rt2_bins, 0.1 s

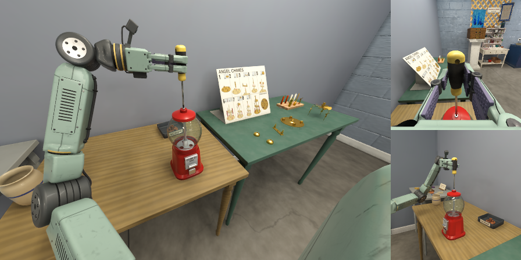R 637 -258 472, -20 -97 -12, -98 21 -2, 31. Base. Camera 230 -49 521, 70 -46 -55, -55 -83 0

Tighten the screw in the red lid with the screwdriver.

0 128 128 128 128 129 113 215 128 128 128
